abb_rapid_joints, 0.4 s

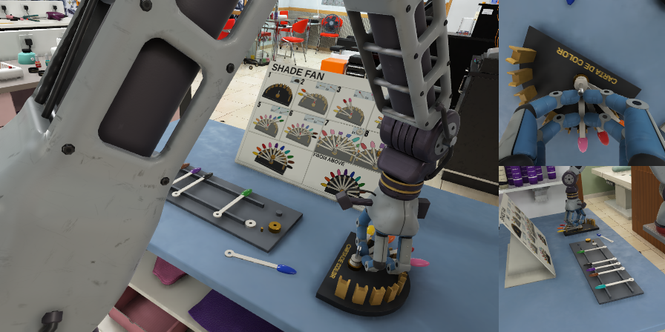R joints 23 26 113 0 40 -53, 758 -195 29, 1 0 -100, 86 50 0, 3, tips 18 -10 130, 18 10 131, -18 10 130, -18 -10 131. Torso joints 361. Base. Camera 267 -215 437, 76 45 -48, 54 -84 6
MoveAbsJ [23.0,26.5,113.5,0.1,39.7,-53.3], vmax, fine, tool0;
g_MoveTo 3.4;
Set_thumb [18.4,-9.8,130.4];
Set_index [18.4,9.5,130.5];
Set_middle [-18.4,9.6,130.4];
Set_ring [-18.4,-10.2,130.6];
Set_torso [361.2];
Set_base [0.0,0.0,0.0];

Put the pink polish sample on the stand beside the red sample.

MoveAbsJ [23.0,26.7,113.5,0.1,39.5,-53.3], vmax, fine, tool0;
g_MoveTo 0.0;
Set_thumb [18.4,-6.8,128.4];
Set_index [18.4,3.0,127.0];
Set_middle [-18.4,3.6,127.5];
Set_ring [-18.4,-3.7,127.1];
